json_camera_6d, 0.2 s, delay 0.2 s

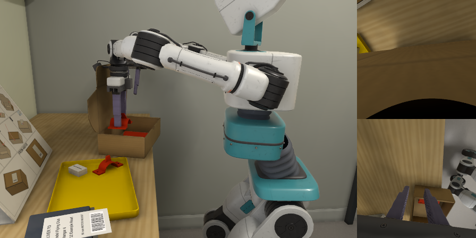R -230 -130 1301, -8 99 -11, 99 6 -13, 38. L -216 7 1012, -3 97 26, 10 -25 96, 52. Base. Camera 1201, 3 -96 -27
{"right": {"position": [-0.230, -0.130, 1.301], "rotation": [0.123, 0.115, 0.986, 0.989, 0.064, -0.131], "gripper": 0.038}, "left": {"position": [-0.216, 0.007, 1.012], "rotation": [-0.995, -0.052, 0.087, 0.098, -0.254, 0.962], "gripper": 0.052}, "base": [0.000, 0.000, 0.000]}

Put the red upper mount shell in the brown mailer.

{"right": {"position": [-0.230, -0.130, 1.301], "rotation": [0.123, 0.115, 0.986, 0.989, 0.063, -0.131], "gripper": 0.038}, "left": {"position": [-0.216, 0.005, 1.021], "rotation": [-0.989, -0.070, 0.127, 0.141, -0.253, 0.957], "gripper": 0.046}, "base": [0.000, 0.000, 0.000]}
